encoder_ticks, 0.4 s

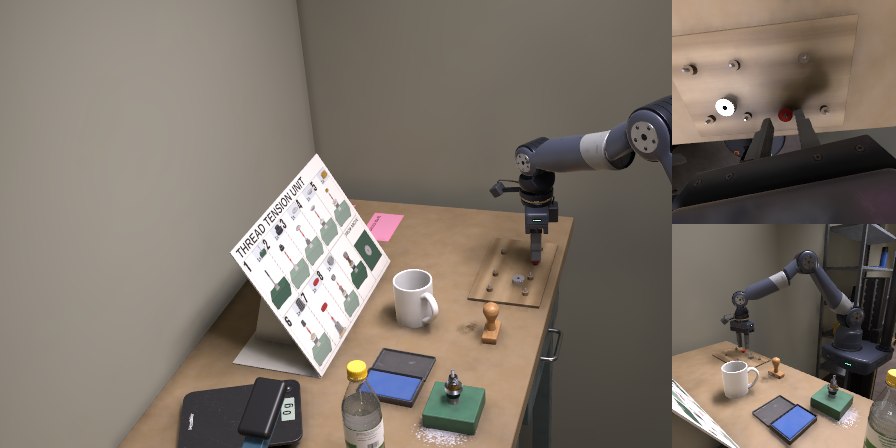R joints 27 50 62 0 68 -47, 562 -249 45, 0 1 -100, 35 -94 -1, 33. Torso joints 512. Camera 19 1376 1103, 47 -73 -49, -87 -49 -10
2351,2617,2756,2053,2819,1513,33,512

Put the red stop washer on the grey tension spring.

2352,2631,2756,2053,2805,1512,33,512
